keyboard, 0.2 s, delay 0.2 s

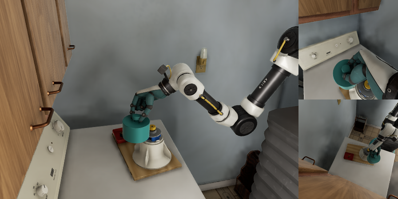R -47 389 728, -39 79 -48, -78 0 62, 14, tips 15 26 124, 15 64 126, 6 45 63, -10 43 56, -22 42 51. Base. Camera 634, 0 40 91, 100 0 0

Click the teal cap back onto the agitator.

> d19 w23 e1 x13
